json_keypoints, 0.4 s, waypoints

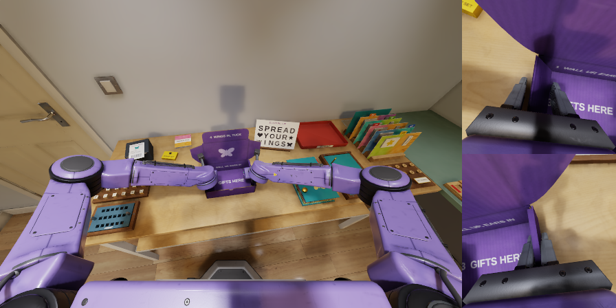R 563 -99 829, 53 7 -84, 13 -99 0, 14. L 535 115 839, 54 10 -84, 13 -99 -3, 49. Base. Head 0 50. Camera 126 -2 1500, 64 0 -77, 0 -100 0
{"right": {"points": [499.3, -108.0, 930.4, 560.8, -82.7, 829.1, 565.1, -116.1, 828.9]}, "left": {"points": [470.5, 102.4, 939.4, 539.8, 80.5, 838.0, 530.7, 148.5, 840.3]}, "base": [0.0, 0.0, 0.000], "head": [0.000, 0.874]}

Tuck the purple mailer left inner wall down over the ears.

{"right": {"points": [499.1, -107.4, 925.6, 562.0, -84.2, 824.9, 565.7, -113.5, 824.8]}, "left": {"points": [470.5, 103.9, 935.9, 539.1, 85.5, 833.3, 530.1, 153.1, 837.9]}, "base": [-0.1, 0.0, 0.000], "head": [-0.002, 0.874]}
